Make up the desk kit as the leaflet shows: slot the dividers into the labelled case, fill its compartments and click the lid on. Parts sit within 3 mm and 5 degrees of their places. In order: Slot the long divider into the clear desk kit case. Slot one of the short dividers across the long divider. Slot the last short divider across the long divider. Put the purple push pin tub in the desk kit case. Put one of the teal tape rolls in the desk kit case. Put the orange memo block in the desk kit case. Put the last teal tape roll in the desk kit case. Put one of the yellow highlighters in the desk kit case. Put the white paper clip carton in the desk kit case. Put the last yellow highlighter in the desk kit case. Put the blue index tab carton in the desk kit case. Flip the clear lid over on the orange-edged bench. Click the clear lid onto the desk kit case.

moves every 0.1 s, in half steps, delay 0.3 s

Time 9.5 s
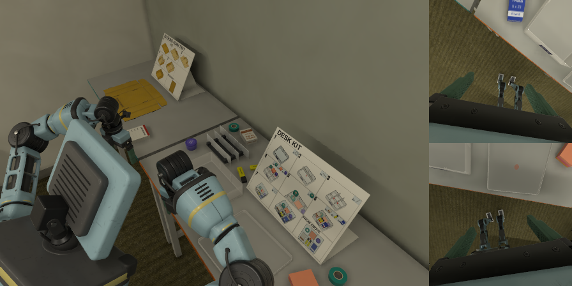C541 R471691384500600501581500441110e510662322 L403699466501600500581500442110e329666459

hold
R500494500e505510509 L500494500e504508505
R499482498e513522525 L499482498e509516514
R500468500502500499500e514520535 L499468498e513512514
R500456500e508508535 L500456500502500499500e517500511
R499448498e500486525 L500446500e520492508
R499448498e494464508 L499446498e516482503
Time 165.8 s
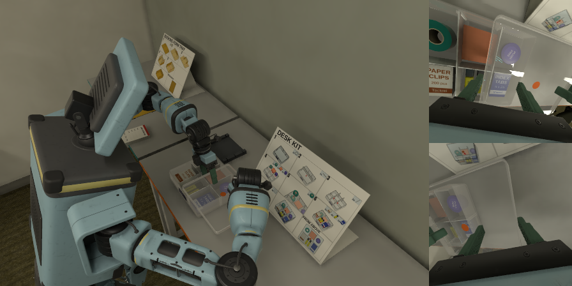C541 R510732423487597521551525418072e504680334 L484731465514597479552475418072e423671528

R444500583 L454500573e428498548
R447500580 L455500571e430498541
R457500566 L464498555e438500534
R468500549 L475500538496500499500
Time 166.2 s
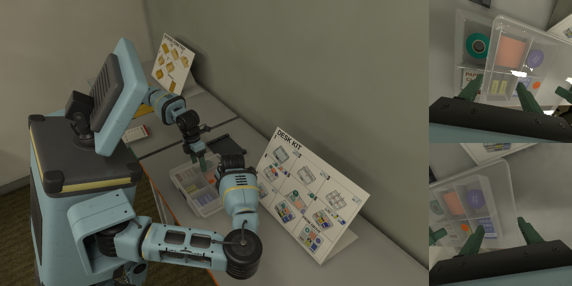C541 R499732441487597521551525418072e509681350 L473731482513597480552476418072e408672541

R482498527 L489498517
hold
L502496495
hold
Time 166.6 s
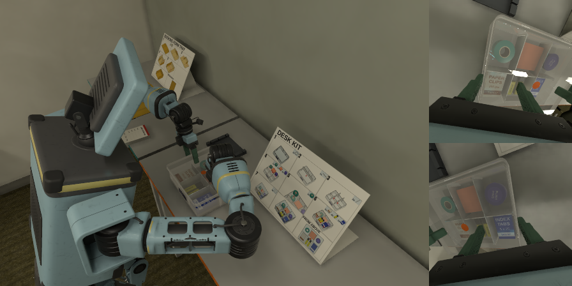C541 R491732453487597521551525418072e510682364 L465731494513597479552475418072e395672548

hold
L502498495
hold
hold
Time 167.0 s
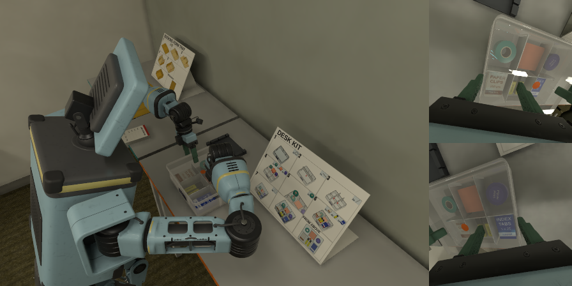C541 R491732453487597521551525418072e510682365 L465731494513597479552475418072e394672549

R498508505 L504506494
R500516506 L505516496499500496500
R500520506 L508520497
R500520506504500499500 L507518495
R498514507 L504514494
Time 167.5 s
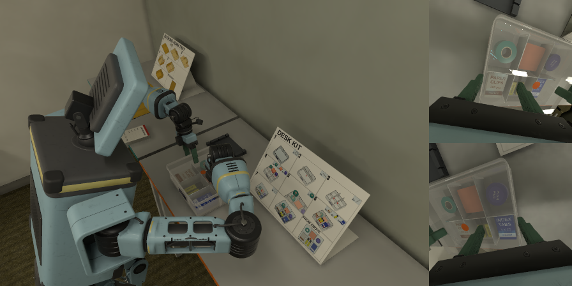C541 R491734453487597521551525418072e510683365 L465733494513597479552475418072e395672549

R496508506 L502510495
R496506506 L502508495
R496508506 L502506495
R498508505 L502506495
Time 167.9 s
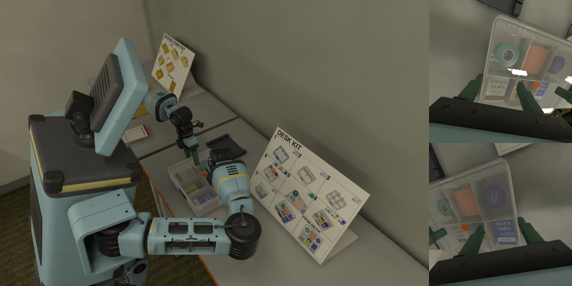C541 R492737453488597522551525418072e510685365 L466737495514597480552475418072e395675549

R498506505 L502506495
L502504495
R495500504
hold
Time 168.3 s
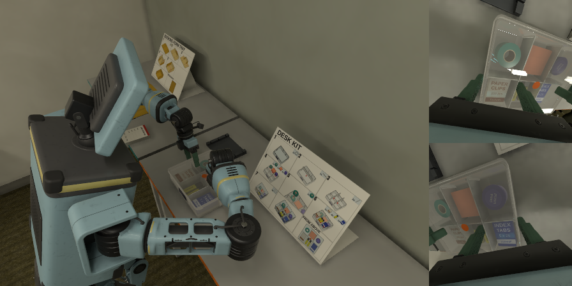C541 R492739453488597522551525418072e510686365 L466738495514597479552475418072e395675549

hold
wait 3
R501500497 L498498501
R506502492 L494502508
R506510492 L494510508499500498500
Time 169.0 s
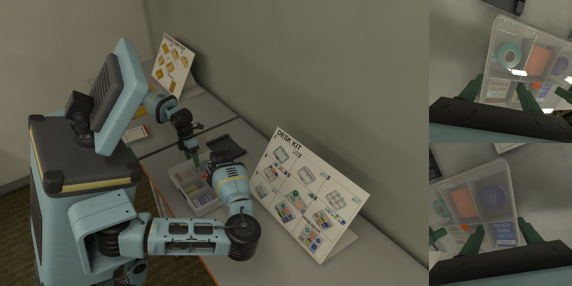C541 R492740453488597522551525418072e510686365 L466739495514597479552475418072e395676549

R503518497 L498516505
R502518499 L499516503
R502512499 L501514502
R502512499 L500514500
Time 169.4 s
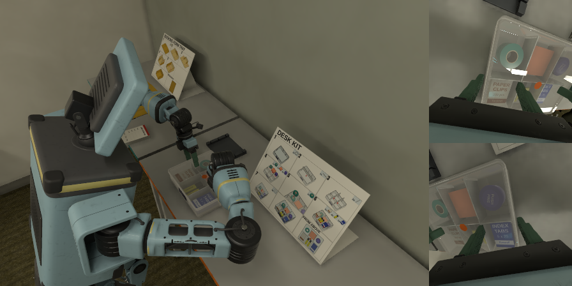C541 R493741452487597523551526418070e510687363 L465740496515597479552474418070e393677549

R500516500 L500516500
R500516500498500501500 L500518500
hold
hold
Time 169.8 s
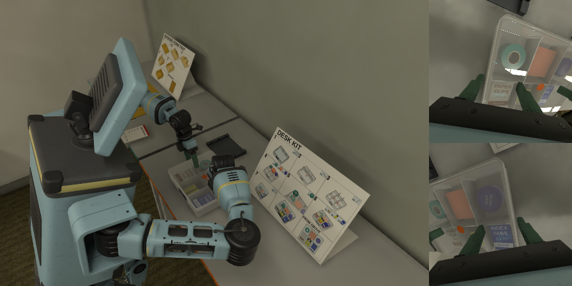C541 R493743452487596524551527418070e509688363 L465742496516596478551473419071e393678549

R500502500e503490508 L500504500
R500492500 L500494500
R499486503 L501488497
R496484506 L504486492
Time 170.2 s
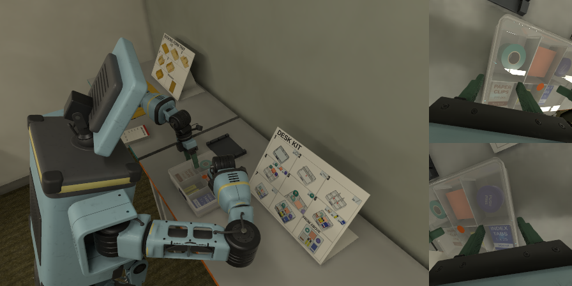C541 R493743452487596525551528419070e509689362 L465742496516596477551472419071e392678550

R493490509 L505490490e513486493
R495496510 L506496492
R496494508 L507494495
R495492504 L504492494
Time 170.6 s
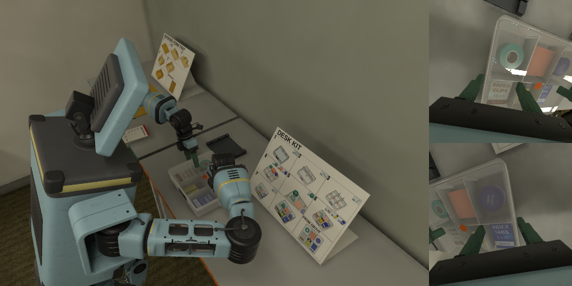C541 R492741453487596523551527418070e510686364 L465740495515596478552474418070e393677549

hold
hold
hold
R498496505
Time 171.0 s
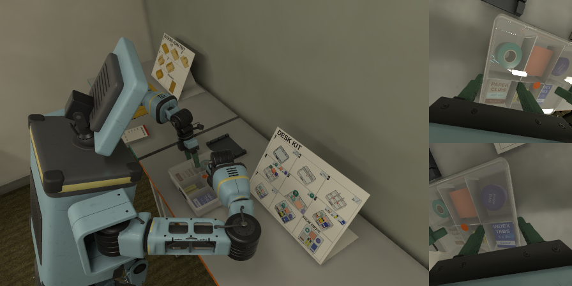C541 R492740453487597522551525418072e510685365 L466739495514597479552475418072e395676549

hold
hold
hold
R498498501 L500498500
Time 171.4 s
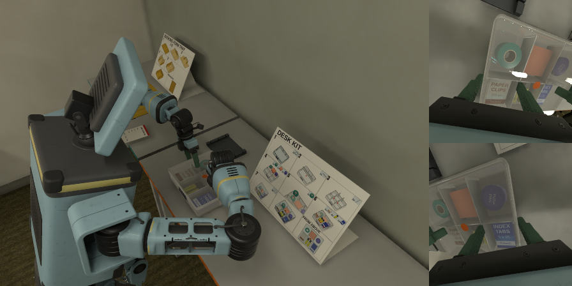C541 R492740453488597522551525418072e510685365 L466739495514597480552475418072e395675549

R501500496 L497498503
R505494490 L493492509
R509484484 L491484516
R511460483 L491460518
R509438484 L490438514
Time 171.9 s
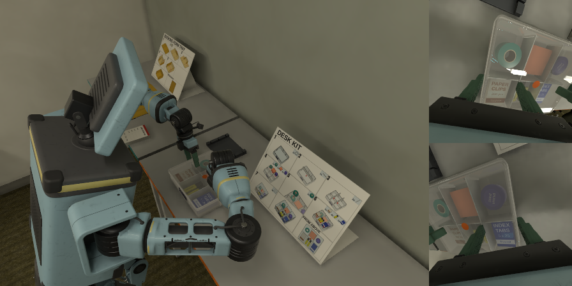C541 R493740453487597523551526418070e510685364 L466739495515597479552474418070e394675549

R509422482 L490422514
R509422484 L491420516
R508434487 L492434513
R506454492 L495454510e492474501
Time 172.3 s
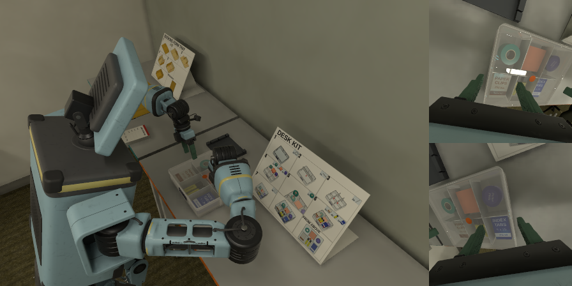C541 R495729449487596523551527418070e510682360 L463728499515597479552474418070e390672551

R502478495 L499478504
L500494500
R500500500
L500500500
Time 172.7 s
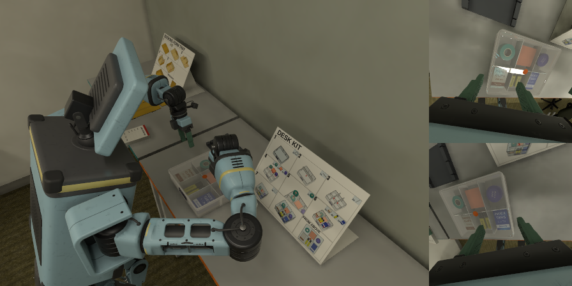C541 R496716447487596523551527418070e510675358 L462715501515597479552474418070e387666551

hold
R500500500
hold
hold
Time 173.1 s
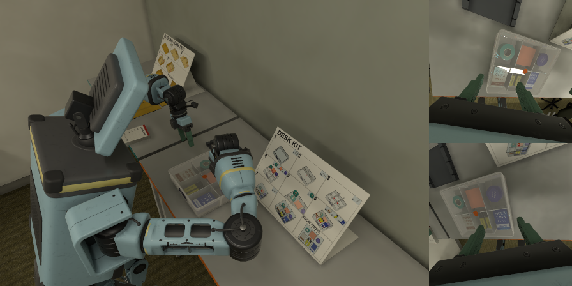C541 R496716446487596523551527418070e510675358 L462715501515597479552474418070e387665551

hold
hold
hold
hold
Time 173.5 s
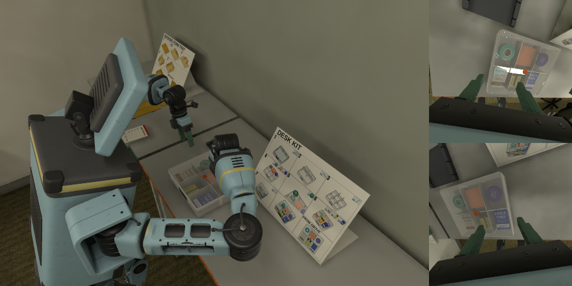C541 R496716446487596523551527418070e510675358 L462715501515597479552474418070e387665551

done
